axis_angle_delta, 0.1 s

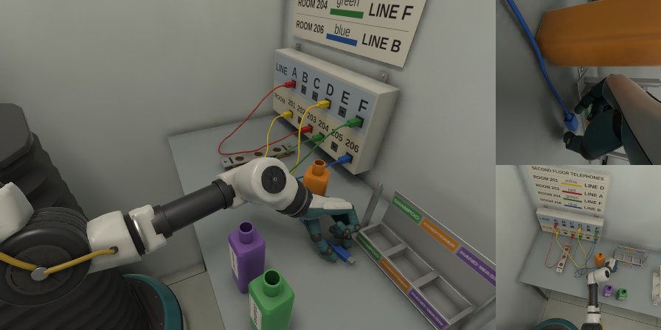R 516 -523 18, -3 -64 -77, 100 -4 0, 17, tips 16 24 124, 15 69 125, 6 44 74, -10 41 66, -21 39 59. Base. Camera 196 -625 442, 52 61 -60, 75 -66 -2

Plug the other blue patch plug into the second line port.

position: 0.0 0.0 0.0; rotation: -0.26 -0.89 0.38 0.1; gripper: 1.6; thumb: 0.0 0.2 0.0; index: 0.0 -0.3 0.0; middle: 0.0 0.0 0.0; ring: 0.0 0.0 -0.1; little: 0.0 0.0 0.0
base: 0.0 0.0 0.0
